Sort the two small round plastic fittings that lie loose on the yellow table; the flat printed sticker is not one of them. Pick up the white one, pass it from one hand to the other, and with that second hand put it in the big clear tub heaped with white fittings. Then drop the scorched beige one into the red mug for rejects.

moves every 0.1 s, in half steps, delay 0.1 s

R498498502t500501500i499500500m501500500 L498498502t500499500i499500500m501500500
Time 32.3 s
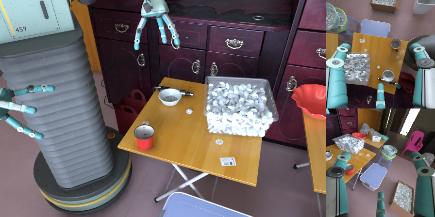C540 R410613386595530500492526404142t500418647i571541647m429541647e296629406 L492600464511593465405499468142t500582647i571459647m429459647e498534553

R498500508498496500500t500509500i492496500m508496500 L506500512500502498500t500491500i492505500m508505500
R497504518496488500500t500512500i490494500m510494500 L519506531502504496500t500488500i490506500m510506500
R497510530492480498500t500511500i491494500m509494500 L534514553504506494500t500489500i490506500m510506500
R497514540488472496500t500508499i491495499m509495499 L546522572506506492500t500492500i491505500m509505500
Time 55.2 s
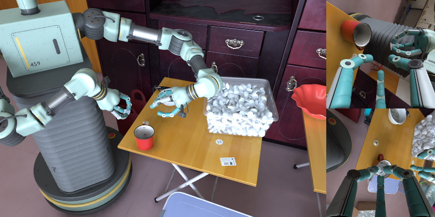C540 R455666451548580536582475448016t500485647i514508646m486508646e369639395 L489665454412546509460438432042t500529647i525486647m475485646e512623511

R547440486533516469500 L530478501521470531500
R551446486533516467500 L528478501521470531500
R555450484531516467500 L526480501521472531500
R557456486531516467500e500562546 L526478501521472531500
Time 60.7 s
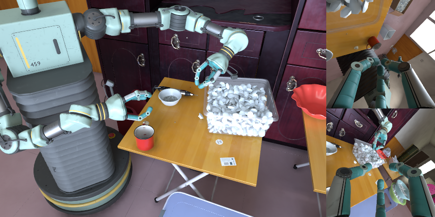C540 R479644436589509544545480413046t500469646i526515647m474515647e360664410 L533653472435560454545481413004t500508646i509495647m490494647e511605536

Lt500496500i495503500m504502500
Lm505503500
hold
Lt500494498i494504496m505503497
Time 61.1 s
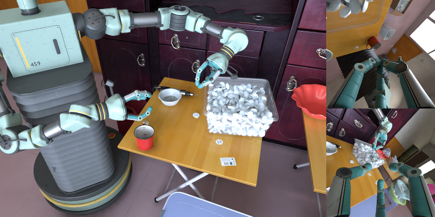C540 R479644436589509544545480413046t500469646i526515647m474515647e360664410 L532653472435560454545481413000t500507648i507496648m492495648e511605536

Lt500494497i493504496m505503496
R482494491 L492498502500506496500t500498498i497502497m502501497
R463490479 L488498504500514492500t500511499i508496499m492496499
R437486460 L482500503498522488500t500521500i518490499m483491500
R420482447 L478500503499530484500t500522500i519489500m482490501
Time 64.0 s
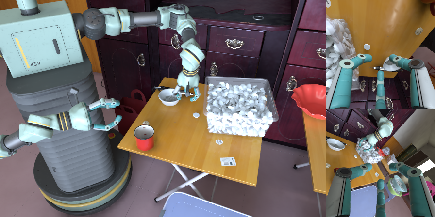C540 R453639419589509544545480413046t500469646i526515647m474515647e337663400 L519675483498597525406507466046t500531647i527484647m473484647e511604537

L502534512499544476500
L502536512499542476500
L504538512499542476500
L504538512499542478500
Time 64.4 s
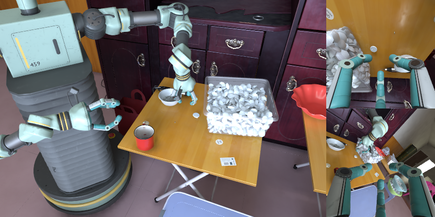C540 R453639419589509544545480413046t500469646i526515647m474515647e337663400 L520682485518596523403521491046t500531647i527484647m473484647e510604538

L508536512499542480500
L508534512499538480500
L508530510499532484500
L504524508498526486500
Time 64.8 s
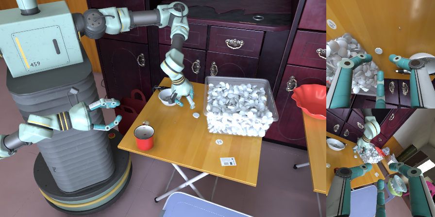C540 R453639419589509544545480413046t500469646i526515647m474515647e337663400 L522689486533593516406532513046t500531647i527484647m473484647e510604540

L502514506498518490500
hold
L500500502500504498500
hold
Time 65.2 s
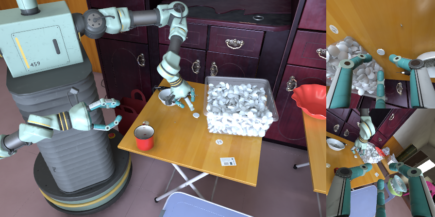C540 R453639419589509544545480413046t500469646i526515647m474515647e337663400 L522691487539591513409536520046t500531647i527484647m473484647e509604541

hold
L506502510496500504500t500498500i498501500m502501500
L515510521490500510500t500496499i496503499m504502499
L527522531485500516500t500499500i499501500m501500500
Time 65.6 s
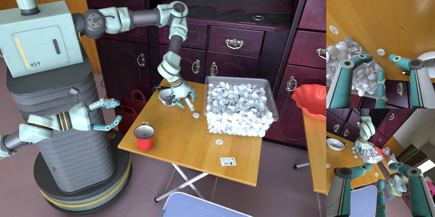C540 R453639419589509544545480413046t500469646i526515647m474515647e337663400 L524692488537592511408534520042t500529647i525485647m475485647e509602542

L531534531481502517500m501500500
L531546525481502517500t500501500
L527552519481502515500
L522550509486502514500
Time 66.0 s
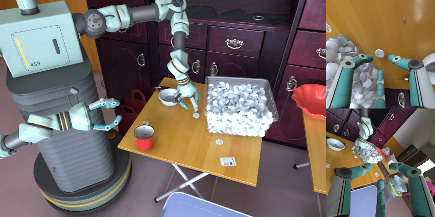C540 R453639419589509544545480413046t500469646i526515647m474515647e337663400 L529699492527596501405526517042t500529646i525486647m475485647e507598546

L516542503490502510500
L508526498494502506500
hold
L500500500498500500500
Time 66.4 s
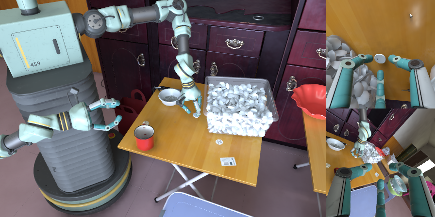C540 R453639419589509544545480413046t500469646i526515647m474515647e337663400 L531705492523597496404523517042t500529646i525486647m475485647e508599545

hold
hold
L494502502500500502500t500504500i504498500m496498500
L492506500502500506500
L490510500502500508500
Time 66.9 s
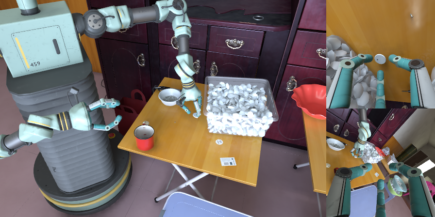C540 R453639419589509544545480413046t500469646i526515647m474515647e337663400 L530706492521598496404522517048t500532646i528484647m473484647e508600545

L492510500502500508500i501499500
L492514502502500508500
L494518502502500508500
L496514500
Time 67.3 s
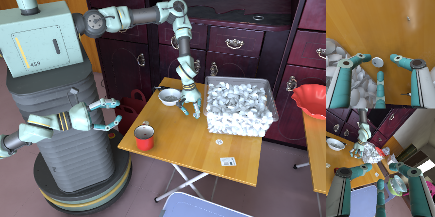C540 R453639419589509544545480413046t500469646i526515647m474515647e337663400 L529709492516599497403517517050t500533646i528483647m472483647e508602543

hold
L498500500
Lt500496500i496502500m504502500
Li495503500m504503500
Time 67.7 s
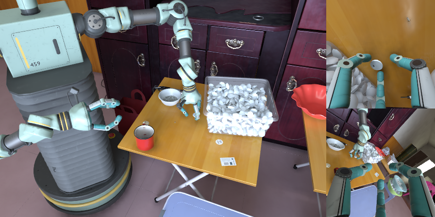C540 R453639419589509544545480413046t500469646i526515647m474515647e337663400 L529710492515599497403515517049t500532646i528484647m472484647e509603543

Lt500495500m504503500
Lt500495500i496503500m504503500
Lt500499500i498501499m502501499
Lt500496499i493504498m506503498
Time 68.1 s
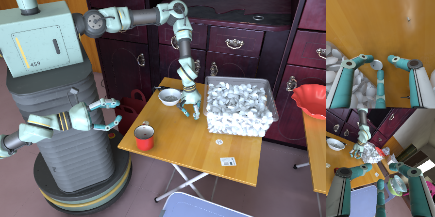C540 R453639419589509544545480413046t500469646i526515647m474515647e337663400 L529710492515599497403515517038t500527646i523487647m476487647e509603543

Lt500494498i490506496m510505496
Lt500493497i489506495m511506496
L498498502t500495498
L498500502500502500500t500504502i502497501m497497502
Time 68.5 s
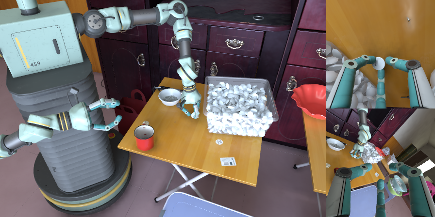C540 R453639419589509544545480413046t500469646i526515647m474515647e337663400 L529710492515599497403515517023t500521644i517491644m484492644e509603543

L496498502t500505503i506495503m494495503
L490496502502502504500i507495504m493495504
L482494503502500506500t500501501i503498502m497498502
L472494505502498510500m499500500
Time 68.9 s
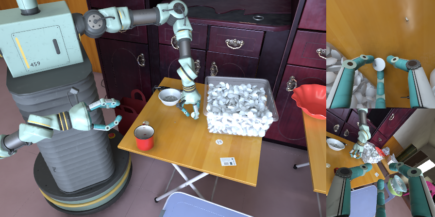C540 R453639419589509544545480413046t500469646i526515647m474515647e337663400 L528710492513599498403514518036t500525647i523487647m477487647e509603543

L464494507502498510500i499501499m501501499
L464496507502500510500
L468496507502500510500t500503500i502499500m497498500
Lt500506500i505497500m495497500
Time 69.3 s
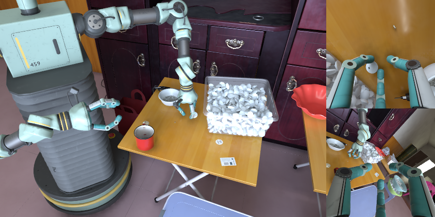C540 R453639419589509544545480413046t500469646i526515647m474515647e337663400 L522710493508600499402508518035t500526647i522487647m478487647e508602544

L488496502500502504500
hold
L498496500
L506498500500500500500
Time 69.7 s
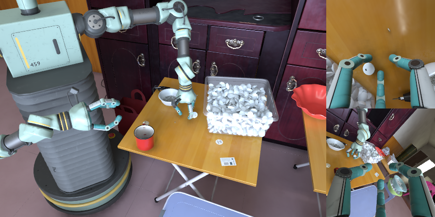C540 R453639419589509544545480413046t500469646i526515647m474515647e337663400 L521710494506600499402506519046t500531647i527485647m473485647e508601544

L512498498500498502500
L516498497
L516498497500498502500
L510498498
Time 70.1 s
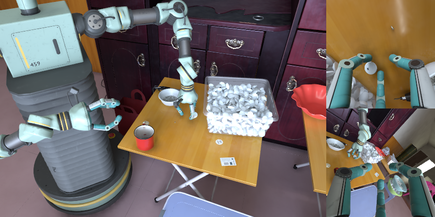C540 R453639419589509544545480413046t500469646i526515647m474515647e337663400 L524710493505600499402505518046t500531647i527484647m473485647e508602543

hold
L500496500
hold
hold
L502496500506498496500
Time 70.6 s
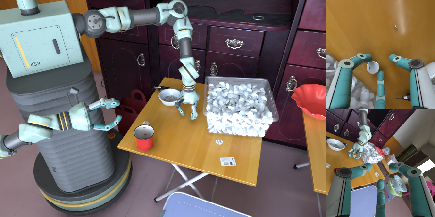C540 R453639419589509544545480413046t500469646i526515647m474515647e337663400 L524710493504600499402505517046t500531647i527484647m473485647e509602543

L504494498512494492500
L508494494520490489500
L512494492525488485500
L516496491529486481500
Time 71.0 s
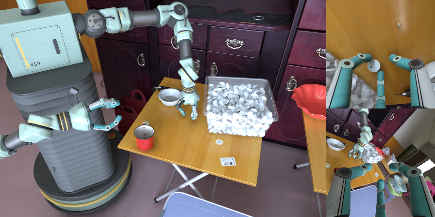C540 R453639419589509544545480413046t500469646i526515647m474515647e337663400 L526710493509599509401508514046t500531647i527484647m473485647e509606540

L516496491529486479500
L514498492527486481500
L512498494523488483500
L508498496516492487500
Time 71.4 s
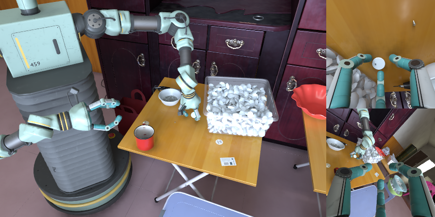C540 R453639419589509544545480413046t500469646i526515647m474515647e337663400 L529710492519595525402517508046t500531647i527484647m473485647e510613534

L504498498512494490500
L502498498
hold
hold
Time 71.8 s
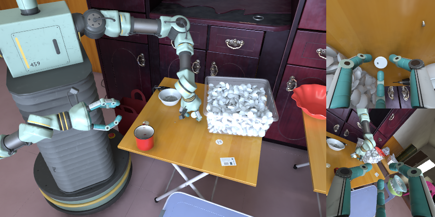C540 R453639419589509544545480413046t500469646i526515647m474515647e337663400 L530710491521593531402521506046t500531647i527484647m473485647e511616532

hold
L500500502500502500500t500494500i495503500m505502500
L500502502
Lt500494500i495503500m504503500
L498502502t500495500i495503500m504503500
